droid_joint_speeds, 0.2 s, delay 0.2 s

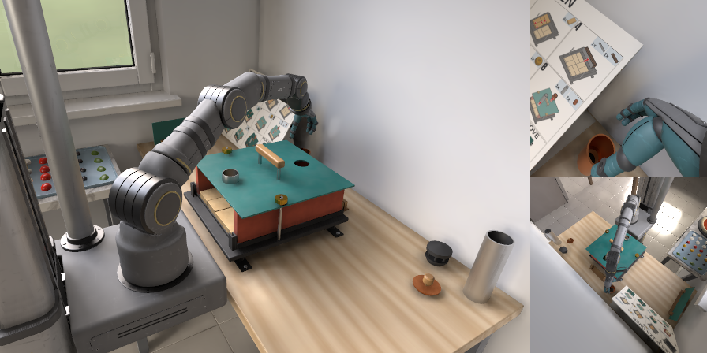R joints -30 56 -6 43 6 43 19, 637 325 155, -5 21 -98, 98 18 -1, 71, tips 12 -2 105, 18 81 106, 3 81 106. Torso joints 515. Base. Camera -42 -590 601, 45 75 -48, 87 -50 4

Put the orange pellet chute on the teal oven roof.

[0.01, 0.02, 0.02, 0.00, 0.01, -0.02, -0.06, 0.12, 0.000, 0.000, 0.000, 0.000, 0.000, 0.000, 0.000, 0.000, 0.000, 0.000, 0.000, 0.000, 0.00]
